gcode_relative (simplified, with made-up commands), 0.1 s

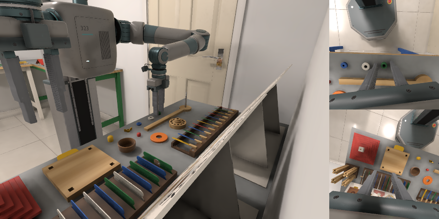R 443 -420 213, 0 0 -100, 0 100 0, 50. L 403 83 20, 0 0 -100, -2 100 0, 41. Base. Camera 809 -586 356, -45 81 -39, 87 49 2

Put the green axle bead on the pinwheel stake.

G4 P0
